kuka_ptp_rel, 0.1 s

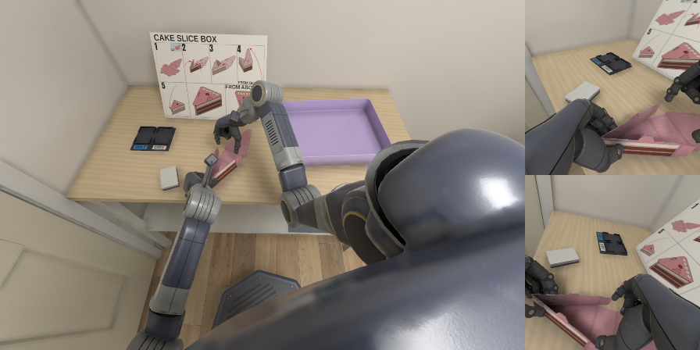R joints 8 33 4 79 31 -91 -26, 554 -170 77, -16 25 -95, 89 45 -4, 41, tips 14 9 125, 15 86 126, 6 44 74, -10 40 66, -21 39 59. L joints -33 12 -13 92 -28 -67 99, 485 -70 35, 31 -54 -78, -80 -59 9, 16, tips 16 -34 124, 21 -66 125, 4 -64 125, -12 -61 122, -27 -63 109. Torso joints 586. Base. Camera 93 -36 633, 46 -27 -85, -51 -86 0

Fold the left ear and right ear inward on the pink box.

R: PTP_REL {A1 0.37, A2 0.01, A3 0.02, A4 -0.26, A5 0.82, A6 -0.05, A7 -1.93}
R: GRIP(68.7)
R: SET_thumb({thumb_x 0.0, thumb_y -3.6, thumb_z -1.8})
R: SET_index({index_x -0.3, index_y 3.2, index_z -1.7})
L: GRIP(1.6)
